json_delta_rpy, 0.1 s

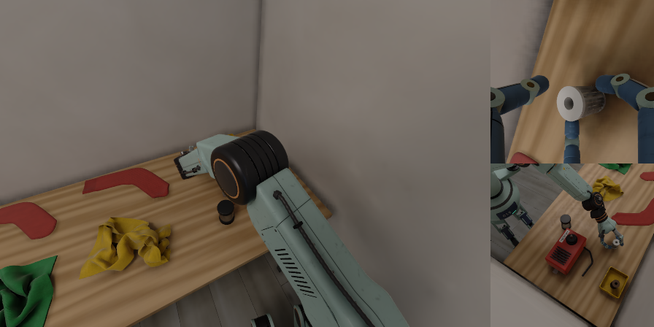R 697 275 45, 74 1 -67, -67 -1 -74, 58, tips 0 -37 146, 32 19 147, -32 18 147. Camera 55 192 657, 68 -16 -72, -23 -97 0

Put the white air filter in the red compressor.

{"arm": {"position": {"x": 0.7, "y": 0.0, "z": -2.6}, "grip": 0.36, "thumb": {"thumb_x": 0.0, "thumb_y": 4.1, "thumb_z": 0.0}, "index": {"index_x": -4.2, "index_y": -3.0, "index_z": 0.0}, "middle": {"middle_x": 5.2, "middle_y": -3.0, "middle_z": 0.0}}}
